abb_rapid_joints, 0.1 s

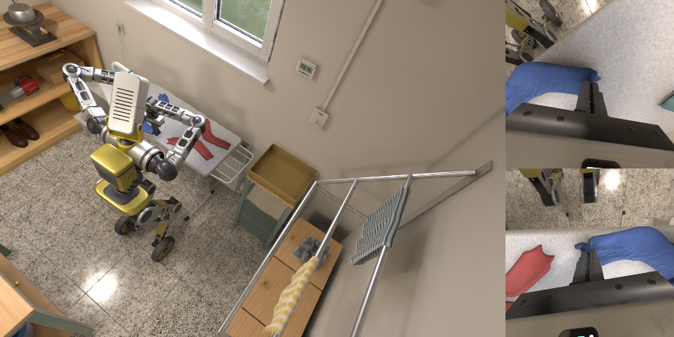R joints 100 -5 -90 97 -80 88 -88, 302 111 917, 0 0 -100, -16 99 0, 4. L joints -32 119 30 121 108 -73 -3, 361 302 917, 0 0 -100, 73 69 0, 4. Torso joints 329. Base. Camera -467 -802 2195, 57 18 -80, 52 -83 18
T_ROB_R: MoveAbsJ [100.0,-5.2,-90.1,96.5,-80.3,87.7,-87.8], vmax, fine, tool0;
T_ROB_R: g_MoveTo 3.8;
T_ROB_L: MoveAbsJ [-32.1,118.7,30.1,120.9,108.4,-73.5,-3.4], vmax, fine, tool0;
T_ROB_L: g_MoveTo 4.0;
Set_torso [328.7];
Set_base [0.0,0.0,0.0];

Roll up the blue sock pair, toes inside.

T_ROB_R: MoveAbsJ [100.1,-3.6,-90.1,99.2,-80.1,87.4,-84.7], vmax, fine, tool0;
T_ROB_R: g_MoveTo 5.7;
T_ROB_L: MoveAbsJ [-33.5,120.8,31.4,121.1,109.2,-72.2,-3.7], vmax, fine, tool0;
T_ROB_L: g_MoveTo 6.2;
Set_base [6.1,-0.1,1.2];
